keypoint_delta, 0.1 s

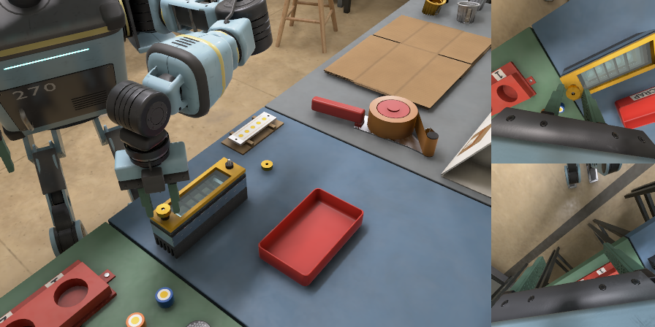R -514 558 633, 0 100 0, 91 0 40, 110. L -177 607 583, 0 100 0, 99 0 17, 34. Base. Camera 715, -4 66 75, 100 5 0

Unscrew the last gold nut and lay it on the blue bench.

R500499500 L500499500486499482514500518
